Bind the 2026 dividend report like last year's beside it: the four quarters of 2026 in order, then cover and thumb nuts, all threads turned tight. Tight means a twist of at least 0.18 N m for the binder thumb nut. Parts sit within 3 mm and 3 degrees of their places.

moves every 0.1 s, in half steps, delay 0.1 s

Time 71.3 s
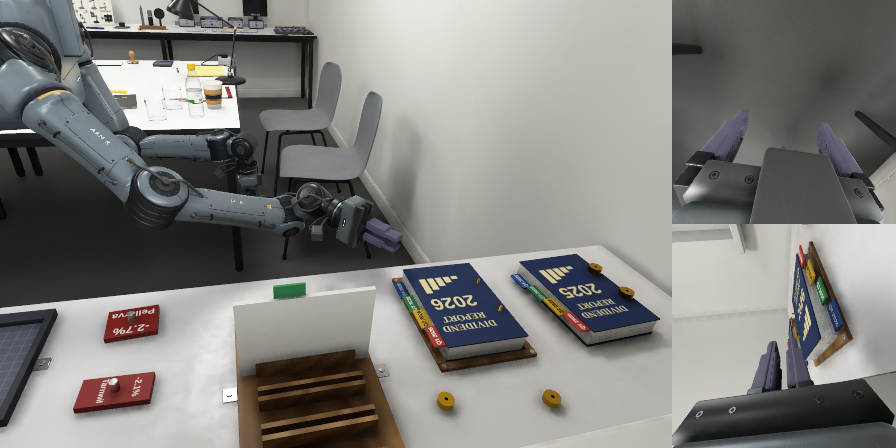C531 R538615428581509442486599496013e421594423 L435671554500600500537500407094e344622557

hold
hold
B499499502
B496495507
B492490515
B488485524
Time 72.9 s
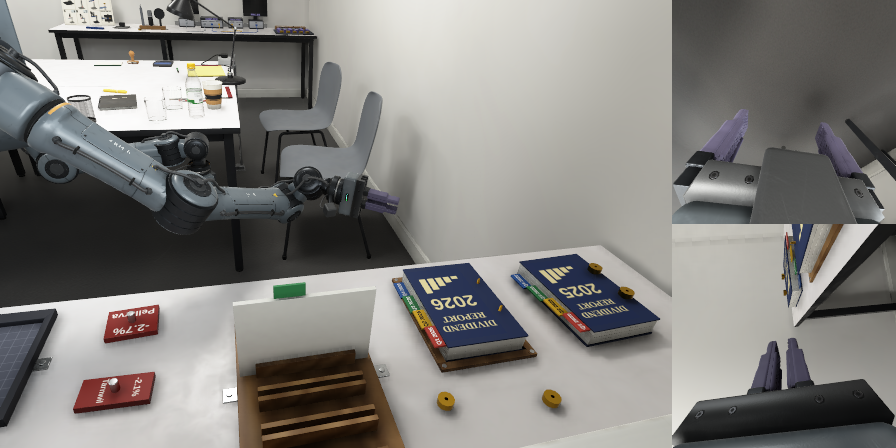C531 R541615475598509481489599491013e439594421 L395671545500600500572500431094e310622506

R502500499499500498500 B462447580
B462448580
R501498502500500500500 B462449579
B462450577
B463451575
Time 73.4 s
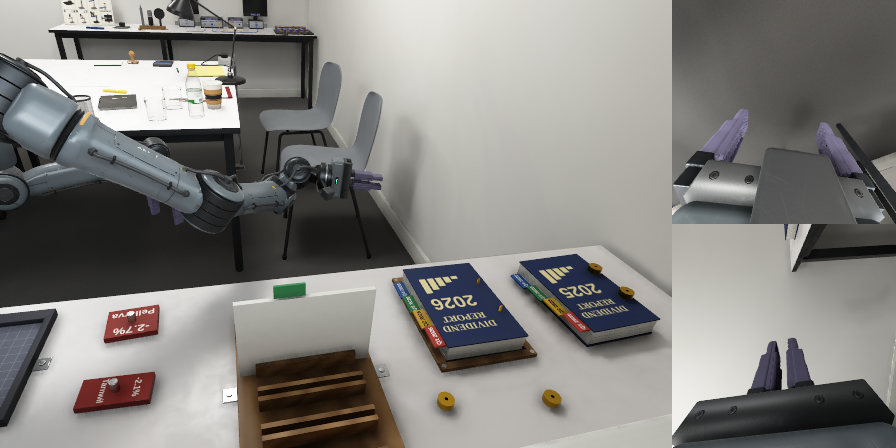C531 R532615507599509512493599488013e450594425 L371671528500600500590500457094e302622466

B465453571
B468456567
B470460562
B472464556
B475468549
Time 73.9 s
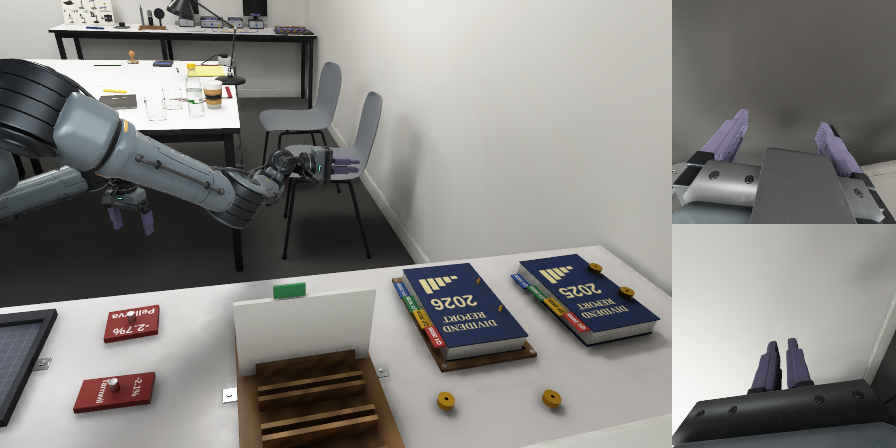C531 R516615530592509537496599486013e459594430 L356671509500600500598500482094e305622432

B478473543
B482478535
B486483527
B490488519
B495493511
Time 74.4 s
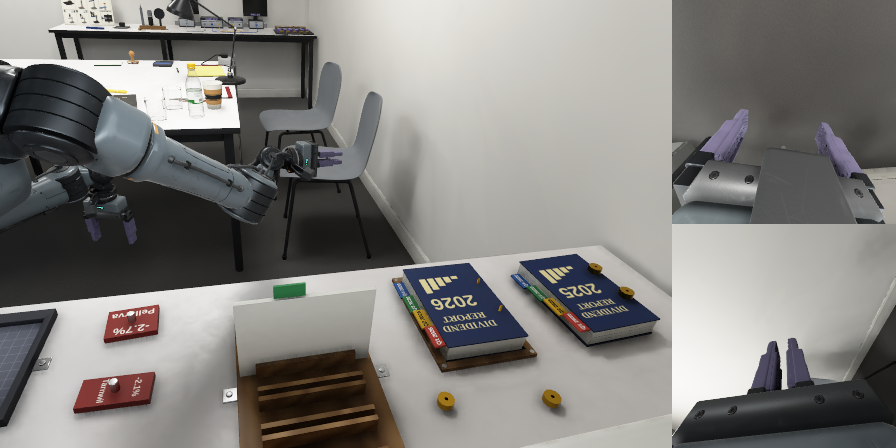C531 R506615541586509550498599486013e462594433 L350671497500600500600500496094e309622416

hold
hold
hold
hold
hold
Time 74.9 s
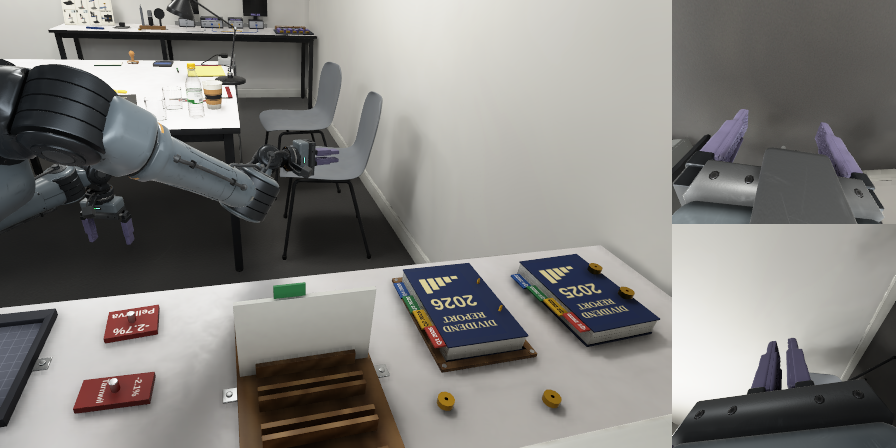C531 R504615542586509551498599486013e463594433 L349671497500600500600500497094e310622415

hold
hold
hold
R520498483490496487531
R541494464476490472500
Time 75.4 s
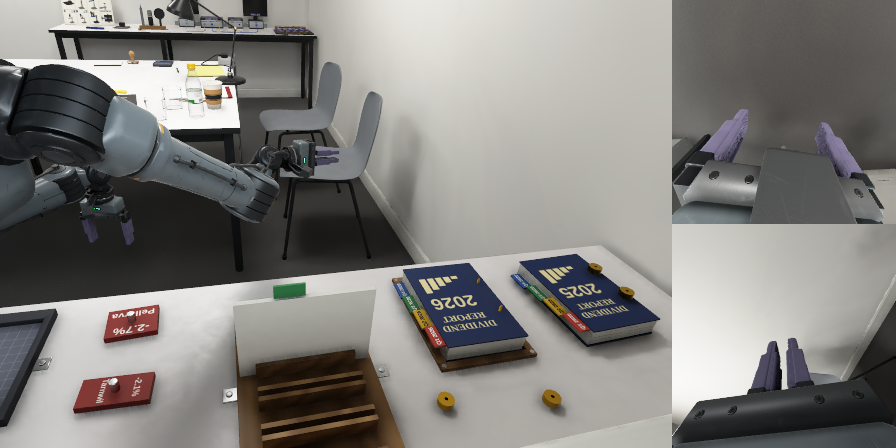C531 R505615542585508551500599485013e465594432 L349671497500600500600500497094e310622415

R557490447467486461500
R565490437460484457500
R566488432457482456500
R564488431455480457500
R560490429452478459500
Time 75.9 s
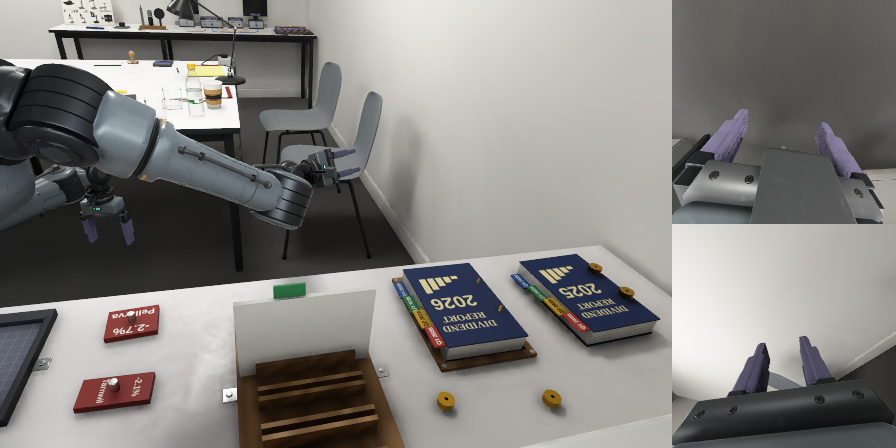C531 R521612525578497563540580455044e487583411 L349671497500600500600500497094e310622415

R558490425451478462500
R556492422452478466500
R551494422452478471500
R547496420452478475500
R548496417453480480500
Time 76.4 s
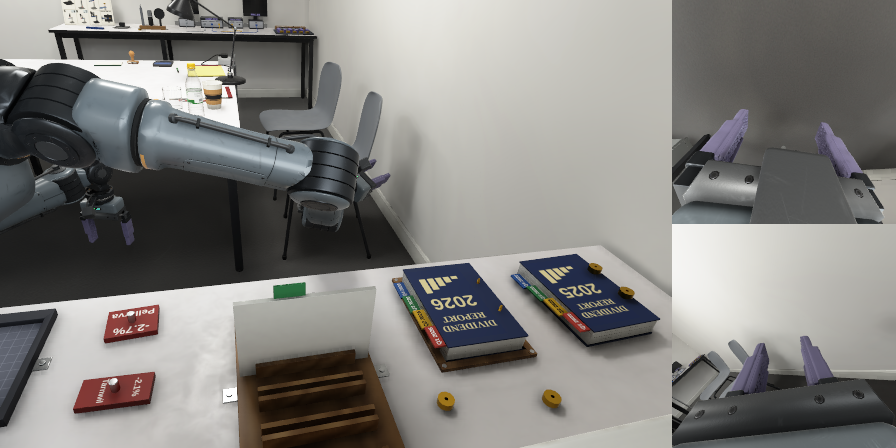C531 R536610504563507578572534439044e502555388 L349671497500600500600500497094e310622415

R546498414453480484500
R542500411455480487500
R541502410455482492500e490406452
R538502407457484495500
R534502402460486499500
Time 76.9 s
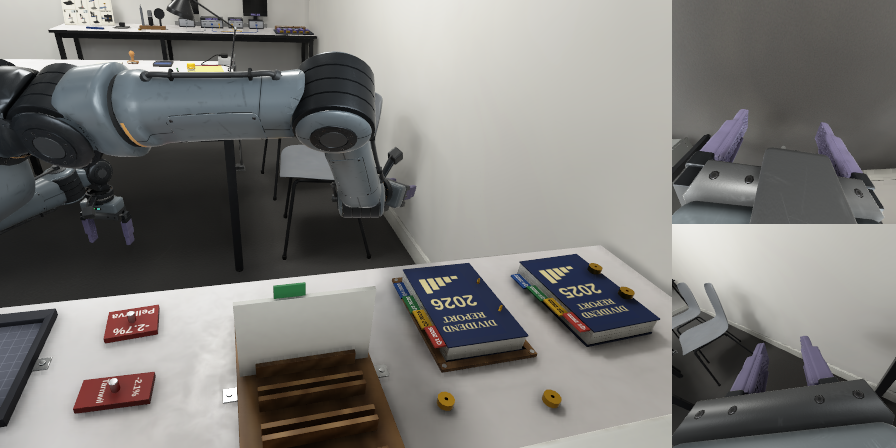C531 R548610479550535579585498447044e501526374 L349671497500600500600500497094e310622415

R532504399459488501500
R531504397460490503500
R529504396462492507500
R525504394466494509500
R521504392467496511500
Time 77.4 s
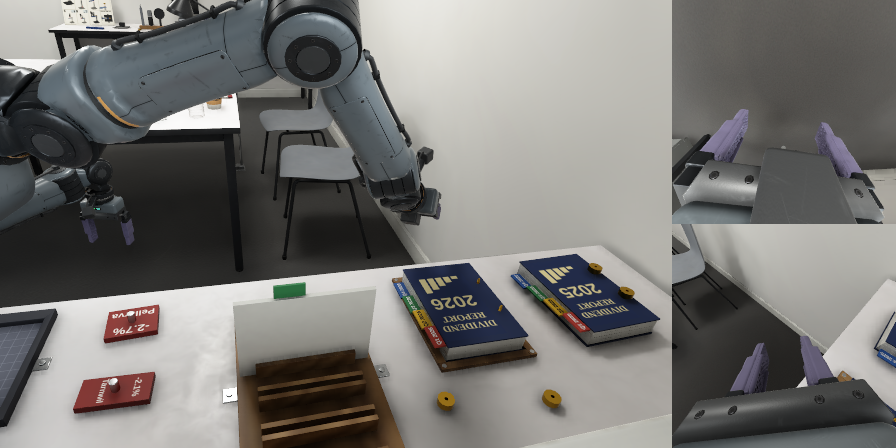C531 R557611450541564565590484460044e494507369 L349671497500600500600500497094e310622415

R517506389468498512500
R514506391471500513500
R509506392472502515500
R506506389474504515500
R503506389476506514500
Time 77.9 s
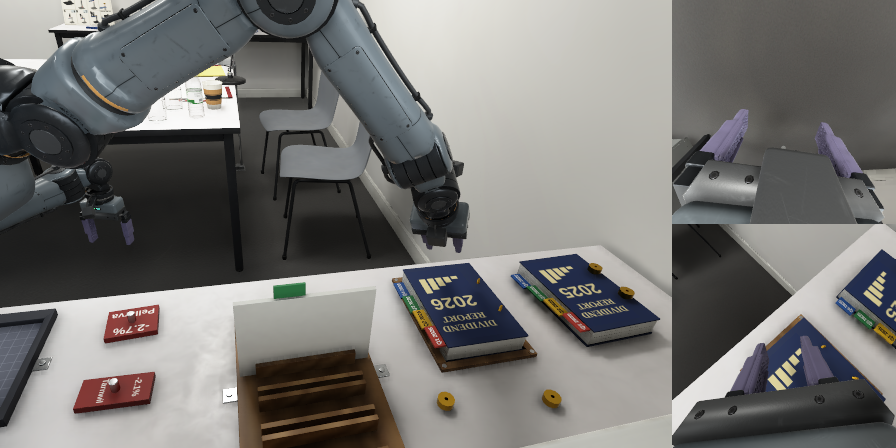C531 R560613419531585544592485465044e489498369 L349671497500600500600500497094e310622415

R498508389477508516500
R494508389478510518500
R489508390478510518500
R485506390478512518500
R481506390481512519500
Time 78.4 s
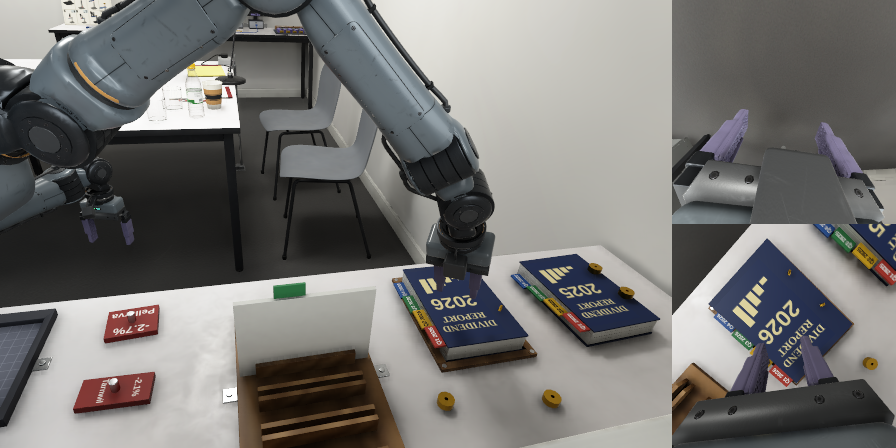C531 R558615387518596522591492459044e487495369 L349671497500600500600500497094e310622415

R476508391481512519500
R475510393481514519500
R478516406482512516500
R480524424485510514500
R484532451492508510500
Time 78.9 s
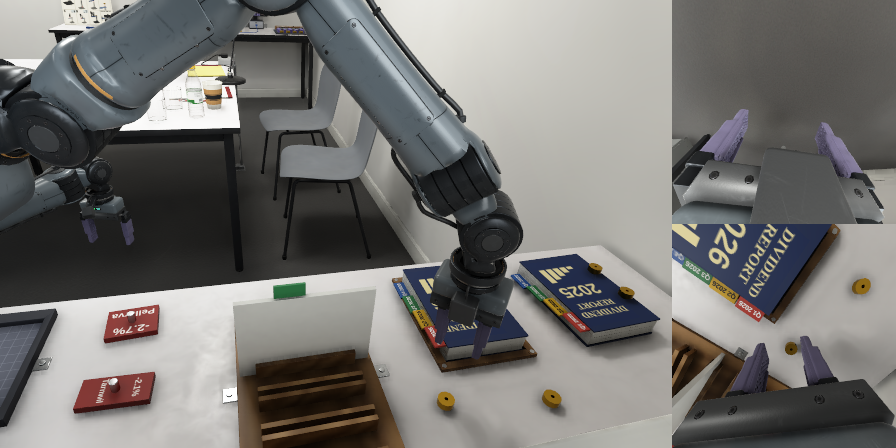C531 R552618359503600503586499449044e489498369 L349671497500600500600500497094e310622415

R492536475496504505500
R497522490
R499506498
hold
hold
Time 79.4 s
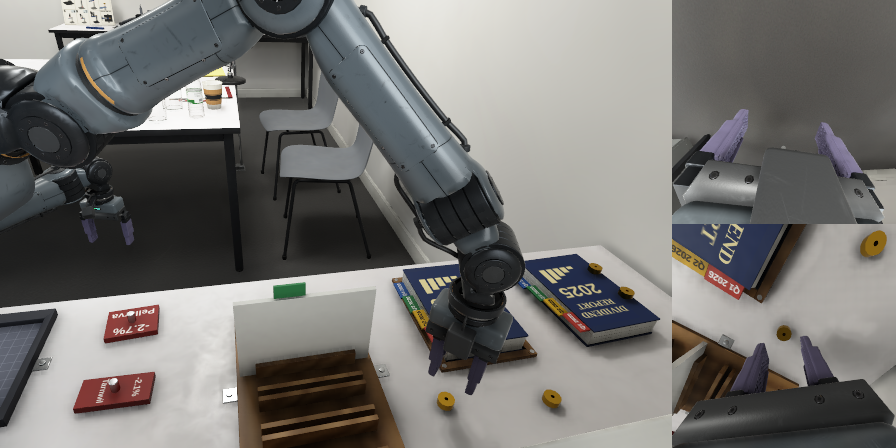C531 R550624353500600500585500447044e491502369 L349671497500600500600500497094e310622415

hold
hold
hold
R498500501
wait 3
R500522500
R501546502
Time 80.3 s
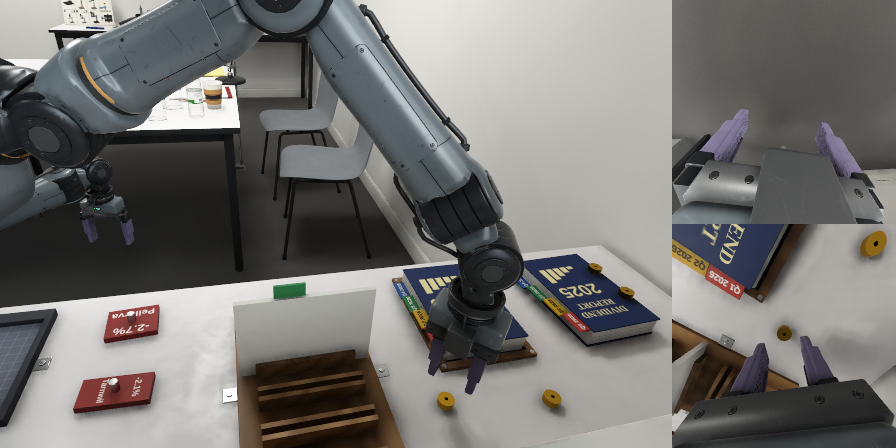C531 R550624354500600500585500447044e492503369 L349671497500600500600500497094e310622415

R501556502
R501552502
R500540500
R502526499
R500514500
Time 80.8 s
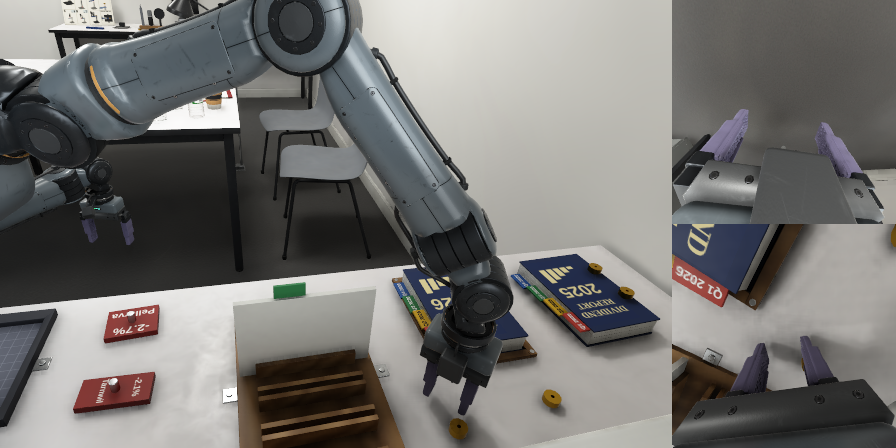C531 R550637354500600500585500447044e496512369 L349671497500600500600500497094e310622415

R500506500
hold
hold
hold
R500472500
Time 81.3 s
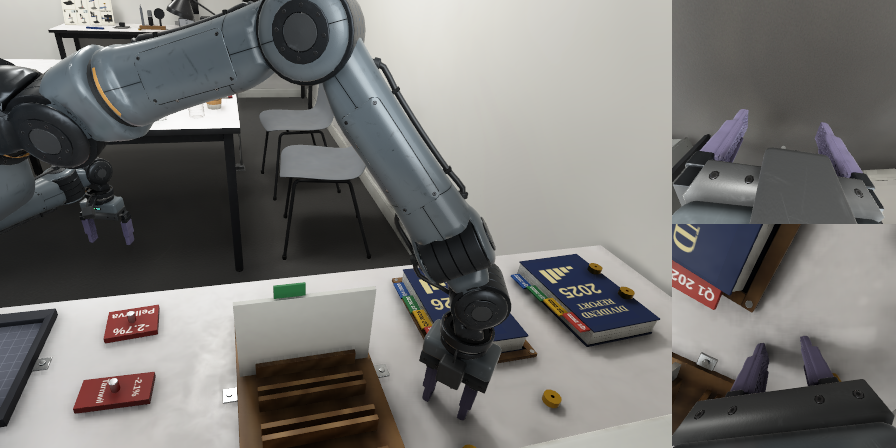C531 R550639354500600501585500447044e496513369 L349671497500600500600500497094e310622415

R500442500e481458495
R502424499e474446495
R500420500e472446500
R500430500e474454504
R498448501e480468502
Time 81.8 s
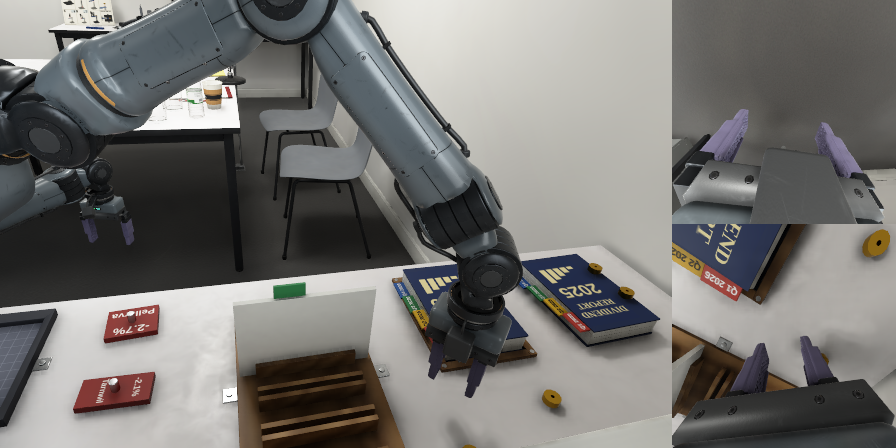C531 R550621354500600500585500447044e489499369 L349671497500600500600500497094e310622415

R500472500e489484502
R500492500e498496501
hold
hold
R504500479500516500500
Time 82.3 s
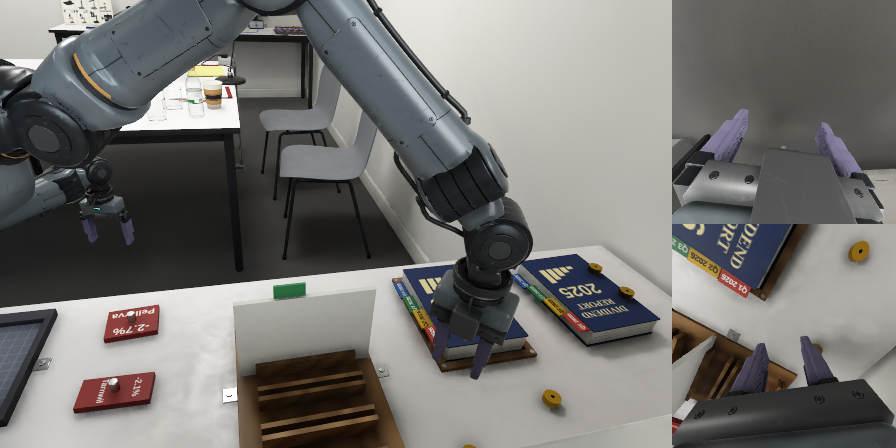C531 R550616354500600500585500447044e488497369 L349671497500600500600500497094e310622415

R508500455498532501500
R513512436500544500500
R516530425500550500500
R513554432500544500500
R509570450500534500500
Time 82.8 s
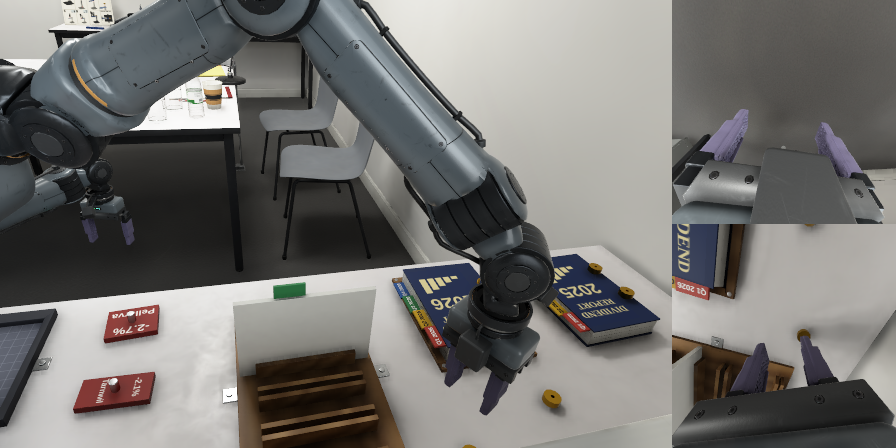C531 R553621339500600500561500421044e491506358 L349671497500600500600500497094e310622415

R505570474500520500500
R503562489499506498500
R501548497
R500534500
R502516499
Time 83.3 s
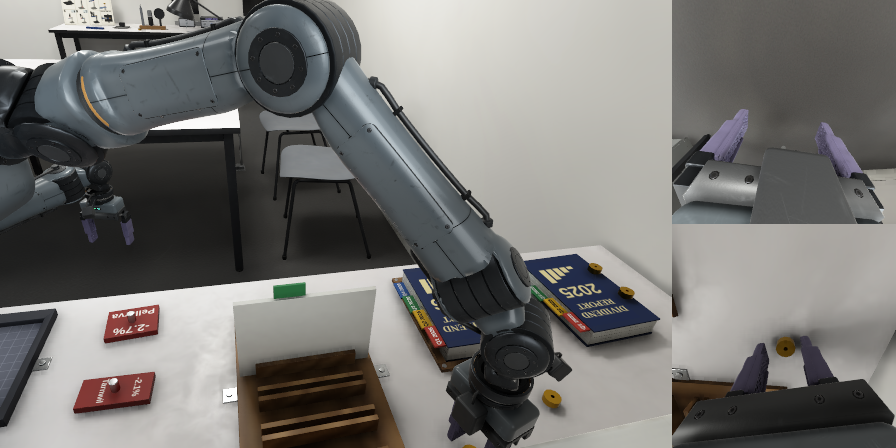C531 R554637333500600500550500414044e495518355 L349671497500600500600500497094e310622415

hold
R500500500
hold
R498500501500500500460
R500500500500500500460
R500500500500500500460
hold
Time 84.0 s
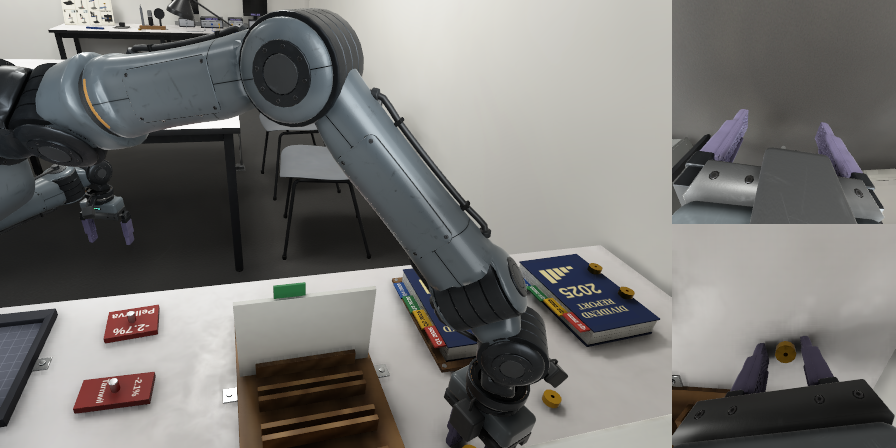C531 R554639333500600500550500414044e495519355 L349671497500600500600500497094e310622415

hold
hold
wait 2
R500498500500500500468
hold
R500496500
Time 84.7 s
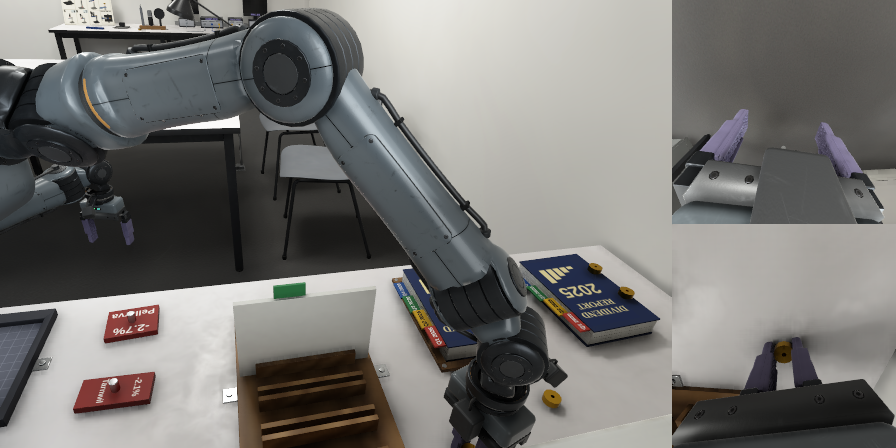C531 R554639333500600500550500414023e495519355 L349671497500600500600500497094e310622415

R502478503
R503456510500494500500
R510444529500470500500
R518442552500444500500
R522448571501426502500
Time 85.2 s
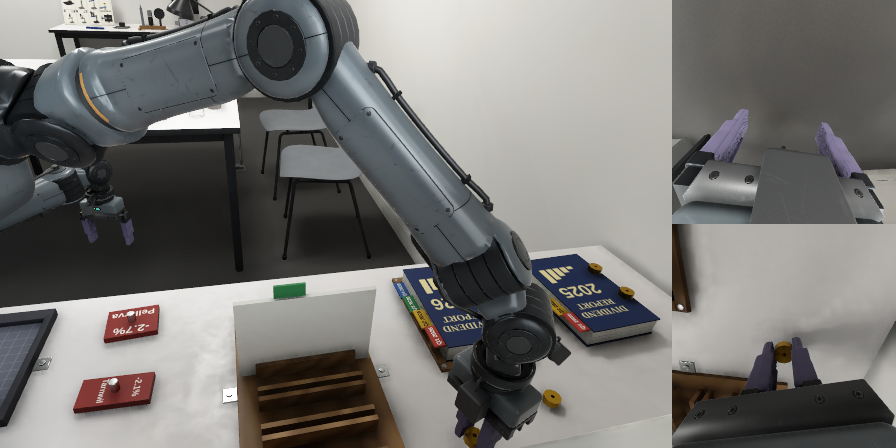C531 R556628338501600500564500423023e493510361 L349671496500600500600500497094e310622415

R523458584501416502500
R525466588500414500500
R526470589500414500500
R527474591500414500500
R527478591500414500500
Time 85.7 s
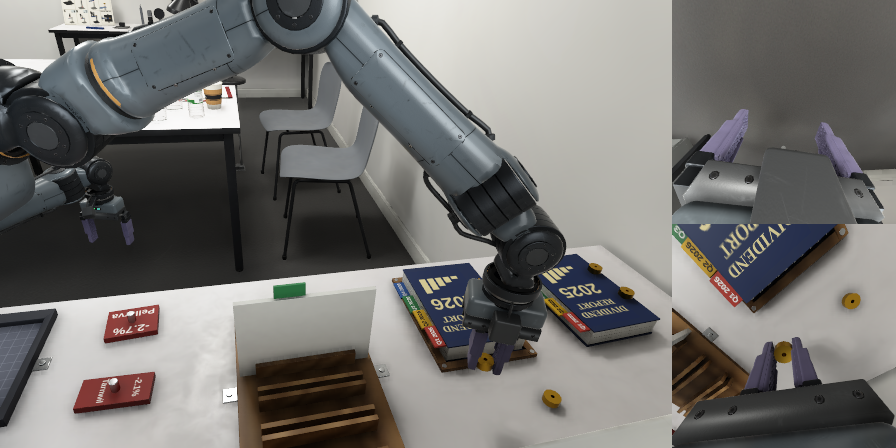C531 R563618362500600500600500494023e494506378 L349671497500600500600500497094e310622415

R528480593500414500500
R529482595501414502500
R529486595501412502500
R526488594502412499500
R526490594502414499500
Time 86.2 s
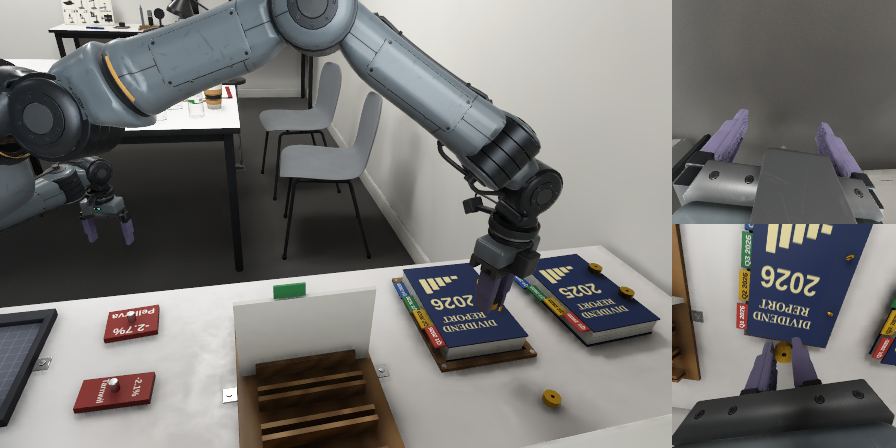C531 R571613388499600500571501571023e496511393 L349671497500600500600500497094e310622415

R528492593500414500500
R529496590500416500500
R526500585502422499500
R521510569502444499500
R514522550500470500500
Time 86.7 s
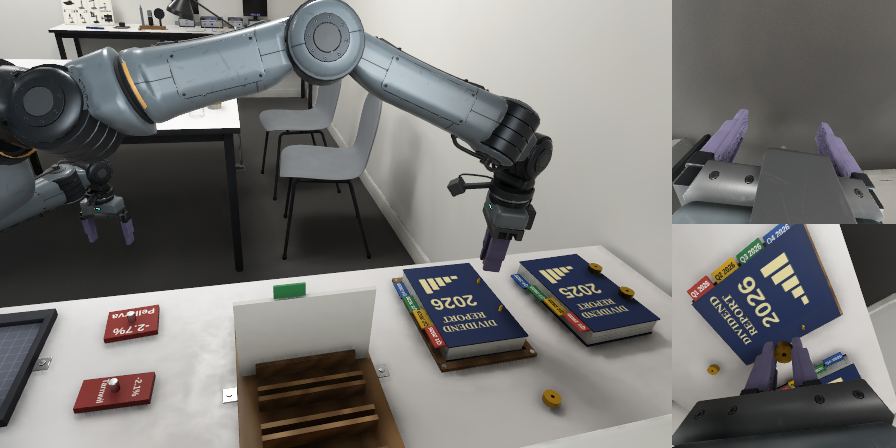C531 R578612413500600500500500600023e499524400 L349671497500600500600500497094e310622415

R508530525500488500500
R504530507
R500518500
R500506500
hold
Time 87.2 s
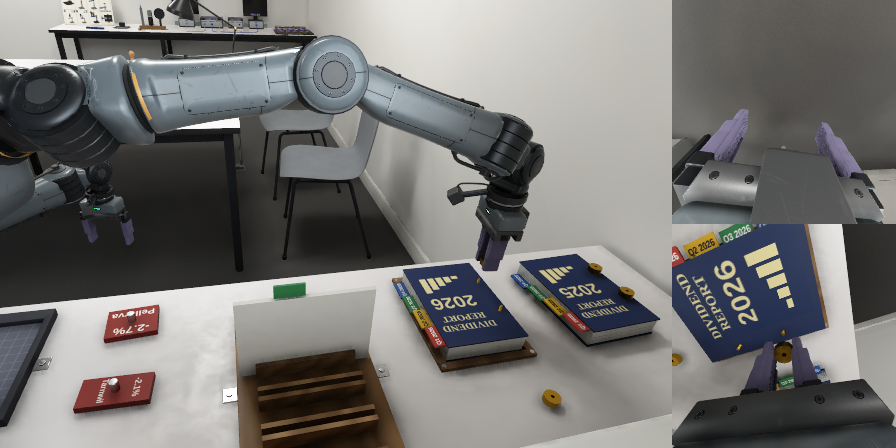C531 R580618417500600500491500600023e500530401 L349671497500600500600500497094e310622415

hold
R495514499
R487528498
R490530499
R497522499
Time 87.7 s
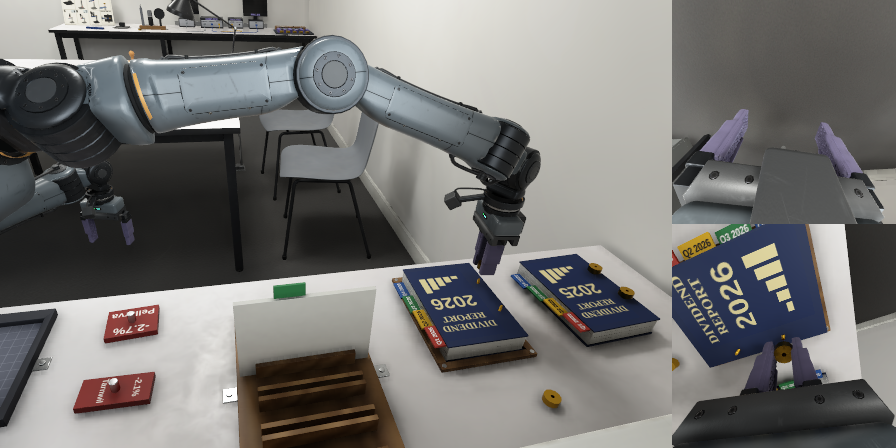C531 R578622417500600500491500600023e500531402 L349671497500600500600500497094e310622415

R501514497
R502510499
R500510500
R500508500
R501506502
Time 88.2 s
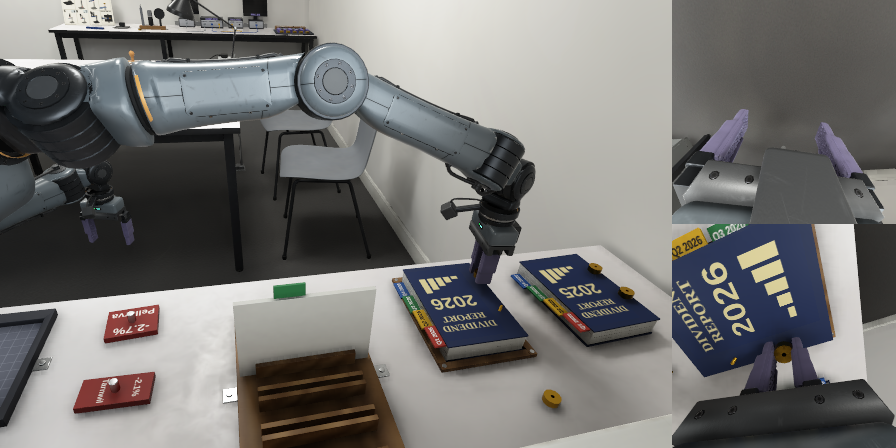C531 R578626417500600500491500600023e500533402 L349671497500600500600500497094e310622415

R500506500
R500504500
hold
R500500500
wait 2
R500504500
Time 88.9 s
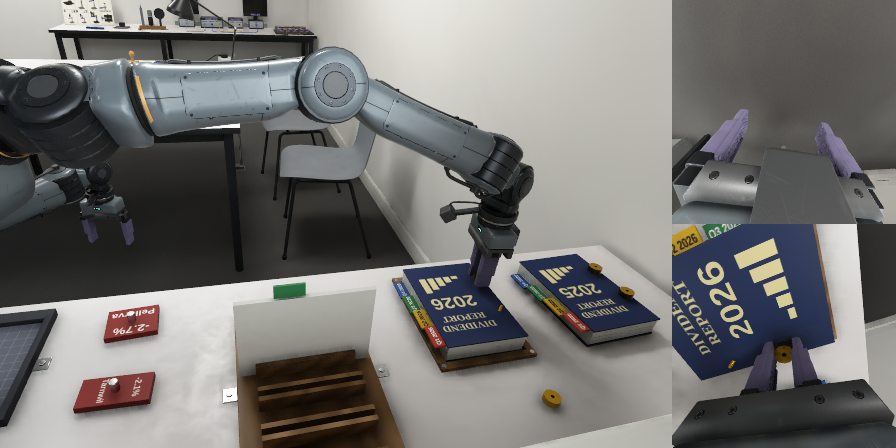C531 R578627417500600500491500600023e500534402 L349671497500600500600500497094e310622415

R500508500500508500500
R500506500500548500500
R500502500500590500500
R501502502500610500500
R501502502500612500500
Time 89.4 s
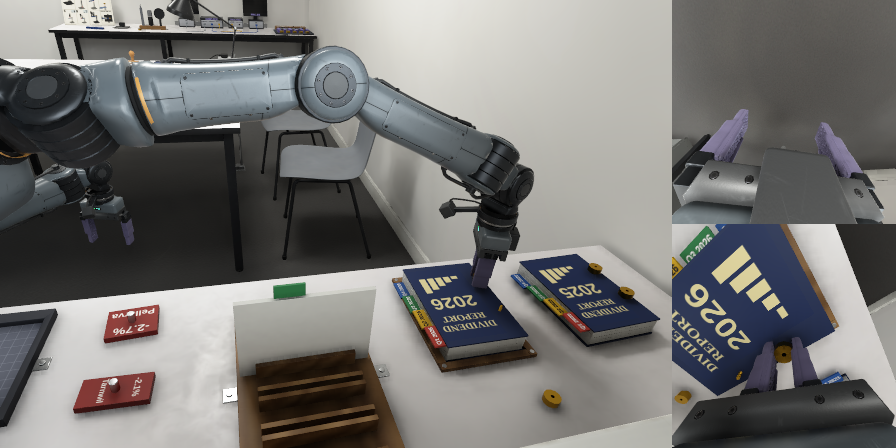C531 R578628417500600500537500593023e500532401 L349671497500600500600500497094e310622415

R500502500502612499500
R500502500500614500500
R500502500500614500500
R500502500500612500500
R500502500500612500500
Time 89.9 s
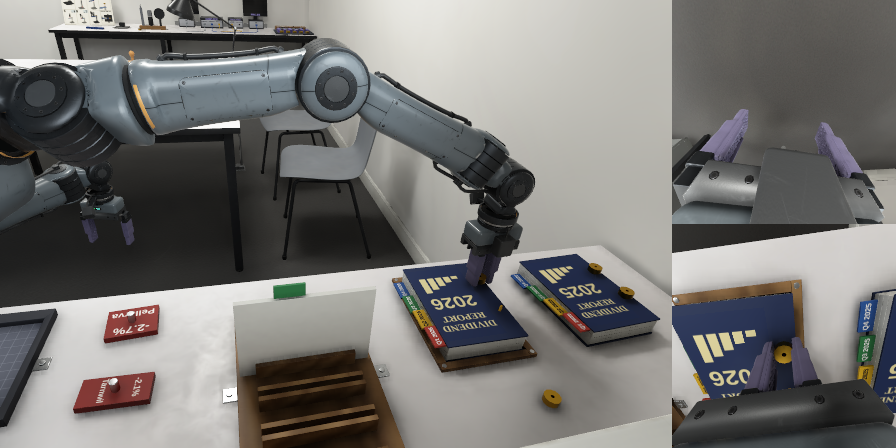C531 R578628417500600500599500510023e500532399 L349671497500600500600500497094e310622415

R500502500500612500500
R500502500500612500500
R500502500500612500500
R500502500500612500500
R500502500500612500500
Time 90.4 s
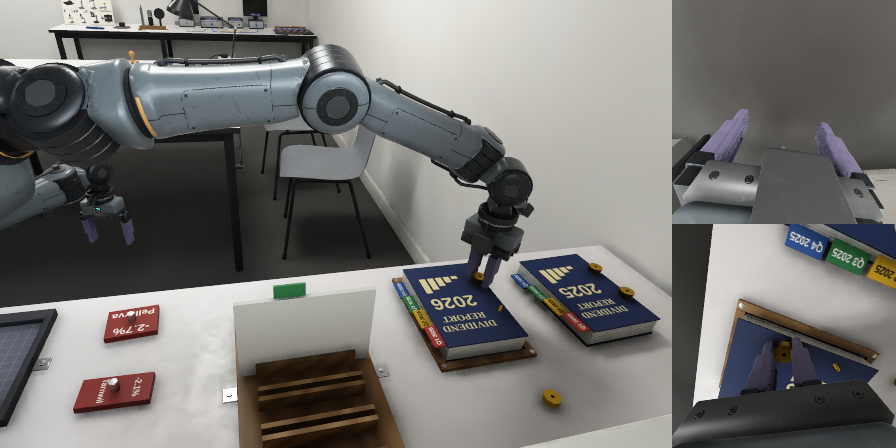C531 R578628417500600500556500417023e501536399 L349671497500600500600500497094e310622415

R500502500500610500500
R500502500500612500500
R500502500500612500500e500504500
R499502498500610500500
R499500498500610500500e501498497
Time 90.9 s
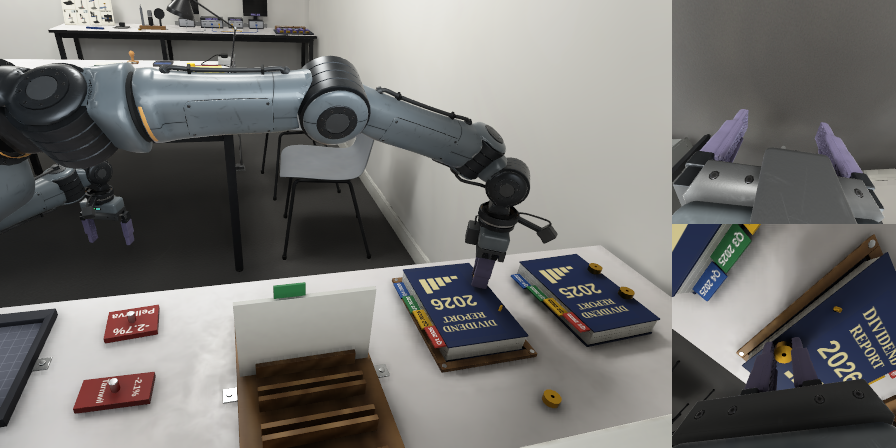C531 R578628417500600500453500412023e501538399 L349671497500600500600500497094e310622415

R498500501500612500500
R498500501500612500500e500500500
R498500501500612500500e500498500
R498500501500612500500e500498500
R498500501500612500500e500498500
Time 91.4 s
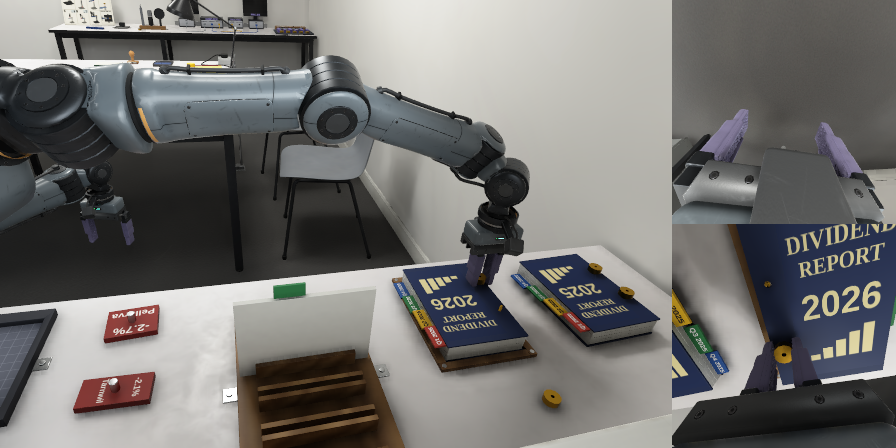C531 R578628417500600500400500500023e501538399 L349671497500600500600500497094e310622415

R498500501500612500500e502498499
R498500501500612500500
R498500501500612500500e500498500
R498500501500612500500
R498500501500612500500
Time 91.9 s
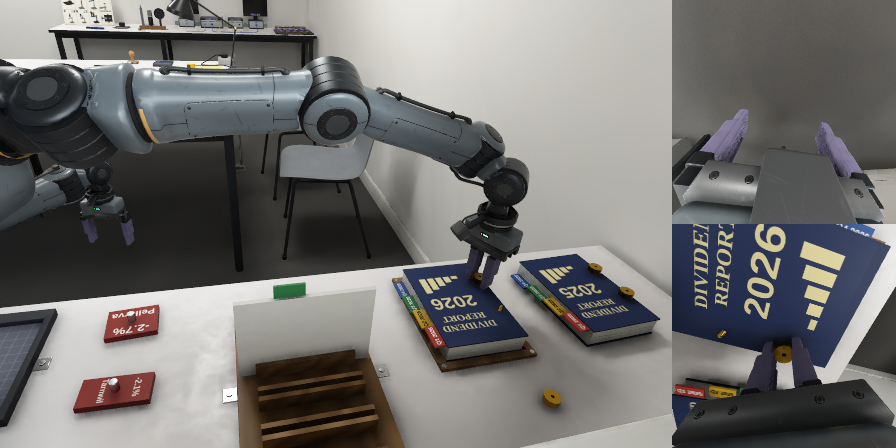C531 R578628417500600500453500588023e501538399 L349671497500600500600500497094e310622415

R498500501500604500500
R500500500500564500500
R500500500500522500500
hold
hold
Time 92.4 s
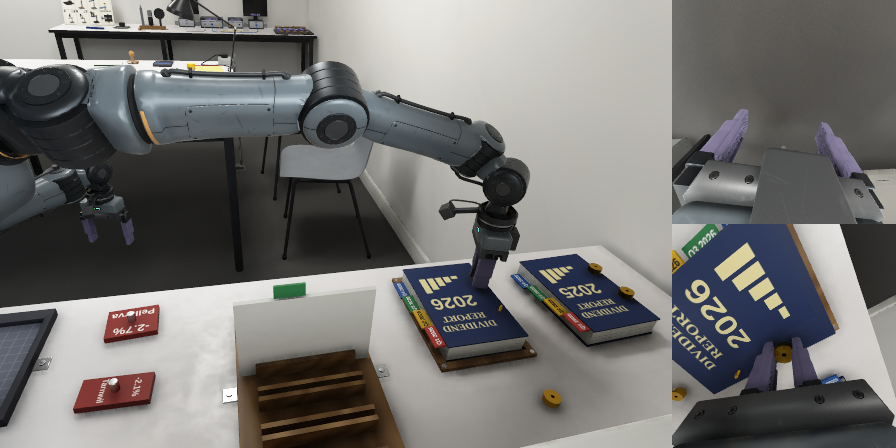C531 R578628417500600500513500599023e501540400 L349671497500600500600500497094e310622415

R500500500500498500512
hold
hold
hold
hold
